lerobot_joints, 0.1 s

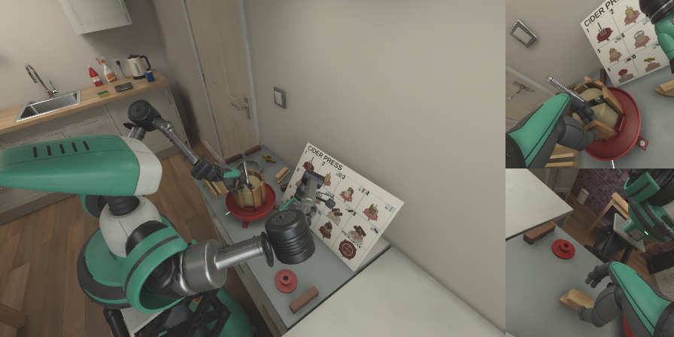R joints 118 39 -128 78 -45 98 38, 465 -253 74, 0 -1 -100, -98 19 0, 44, tips 15 18 124, 24 76 125, 6 76 125, -10 40 66, -21 38 59. L joints 134 25 -112 127 73 -76 109, 420 3 160, 4 0 -100, -100 -8 -4, 10, tips 15 -34 124, 24 -60 125, 7 -59 125, -10 -42 56, -22 -42 51. Torso joints 220. Base. Camera 59 -579 831, 48 60 -64, 72 -69 -11
{"right_j1.pos": 117.8, "right_j2.pos": 39.1, "right_j3.pos": -128.4, "right_j4.pos": 77.9, "right_j5.pos": -45.5, "right_j6.pos": 98.0, "right_j7.pos": 38.2, "right_grip.pos": 46, "right_thumb_x.pos": 15.0, "right_thumb_y.pos": 17.7, "right_thumb_z.pos": 124.2, "right_index_x.pos": 23.6, "right_index_y.pos": 76.5, "right_index_z.pos": 125.5, "right_middle_x.pos": 6.4, "right_middle_y.pos": 76.5, "right_middle_z.pos": 125.4, "right_ring_x.pos": -10.1, "right_ring_y.pos": 40.0, "right_ring_z.pos": 65.7, "right_little_x.pos": -21.0, "right_little_y.pos": 38.5, "right_little_z.pos": 59.2, "left_j1.pos": 133.8, "left_j2.pos": 24.6, "left_j3.pos": -112.4, "left_j4.pos": 126.9, "left_j5.pos": 72.7, "left_j6.pos": -75.7, "left_j7.pos": 109.0, "left_grip.pos": 11, "left_thumb_x.pos": 14.8, "left_thumb_y.pos": -33.8, "left_thumb_z.pos": 124.2, "left_index_x.pos": 24.0, "left_index_y.pos": -59.6, "left_index_z.pos": 125.2, "left_middle_x.pos": 6.6, "left_middle_y.pos": -58.9, "left_middle_z.pos": 125.3, "left_ring_x.pos": -9.6, "left_ring_y.pos": -41.5, "left_ring_z.pos": 56.3, "left_little_x.pos": -21.7, "left_little_y.pos": -41.7, "left_little_z.pos": 51.0, "t1.pos": 220.4, "forward.pos": 0.0, "left.pos": 0.0, "turn_left.pos": 0.0}

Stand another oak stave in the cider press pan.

{"right_j1.pos": 117.9, "right_j2.pos": 39.2, "right_j3.pos": -128.4, "right_j4.pos": 78.0, "right_j5.pos": -45.5, "right_j6.pos": 97.9, "right_j7.pos": 38.3, "right_grip.pos": 45, "right_thumb_x.pos": 15.1, "right_thumb_y.pos": 17.3, "right_thumb_z.pos": 124.1, "right_index_x.pos": 23.6, "right_index_y.pos": 76.6, "right_index_z.pos": 125.5, "right_middle_x.pos": 6.4, "right_middle_y.pos": 76.6, "right_middle_z.pos": 125.4, "right_ring_x.pos": -10.1, "right_ring_y.pos": 39.7, "right_ring_z.pos": 65.0, "right_little_x.pos": -20.6, "right_little_y.pos": 38.6, "right_little_z.pos": 59.3, "left_j1.pos": 136.1, "left_j2.pos": 27.5, "left_j3.pos": -109.9, "left_j4.pos": 127.6, "left_j5.pos": 76.1, "left_j6.pos": -76.9, "left_j7.pos": 105.4, "left_grip.pos": 19, "left_thumb_x.pos": 14.8, "left_thumb_y.pos": -27.9, "left_thumb_z.pos": 124.2, "left_index_x.pos": 24.0, "left_index_y.pos": -65.6, "left_index_z.pos": 125.2, "left_middle_x.pos": 6.6, "left_middle_y.pos": -65.9, "left_middle_z.pos": 125.3, "left_ring_x.pos": -9.6, "left_ring_y.pos": -40.5, "left_ring_z.pos": 58.3, "left_little_x.pos": -21.7, "left_little_y.pos": -40.7, "left_little_z.pos": 53.0, "t1.pos": 220.5, "forward.pos": 0.0, "left.pos": -0.1, "turn_left.pos": 0.0}
